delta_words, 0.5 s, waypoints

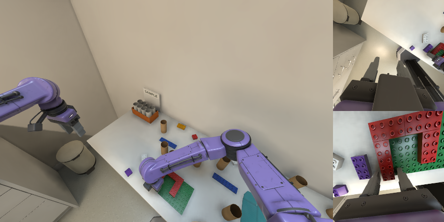R -64 692 181, 0 100 0, 81 0 -59, 48. L -398 410 314, 0 100 0, 97 0 -24, 51. Base. Camera 717, 0 68 74, 100 0 0

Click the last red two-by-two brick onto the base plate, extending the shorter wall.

R right 48 up 92 away 82 cw 31 open 4 L right 0 B500500500
